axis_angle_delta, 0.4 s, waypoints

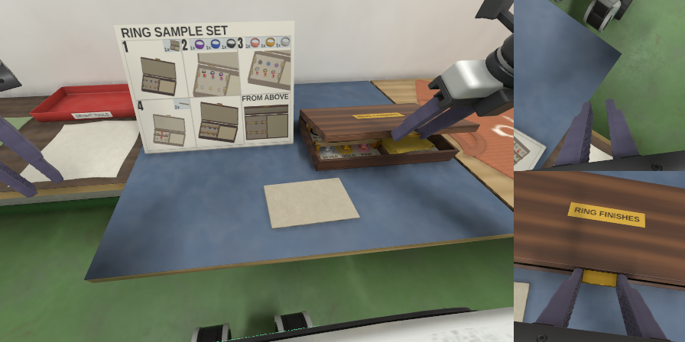R 442 -385 116, 38 -1 -93, -2 -100 0, 50. L 354 278 162, 0 0 -100, -67 74 0, 20. Base. Head -7 49. Camera 148 -9 375, 65 -8 -75, -12 -99 0

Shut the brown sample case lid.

right position: -0.9 -0.1 -3.9; rotation: 0.12 0.98 0.16 2.9; gripper: 4.6
left position: 0.0 0.0 0.0
base: 0.0 0.0 0.0
